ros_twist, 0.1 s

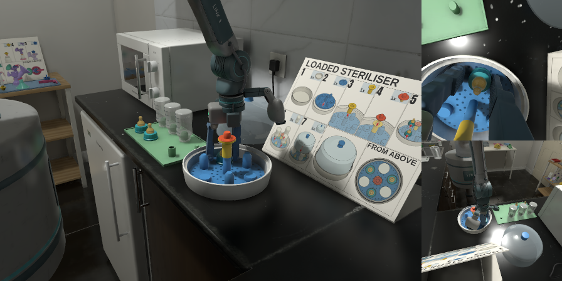R 626 -79 35, 4 -2 -100, 76 -65 4, 52. Camera -10 -641 458, 64 65 -41, 71 -70 -1

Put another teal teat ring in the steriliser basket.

twist: {linear: {x: 0.007, y: -0.007, z: 0.111}, angular: {x: 0.00, y: 0.00, z: 0.00}}
gripper: {position: 0.052}
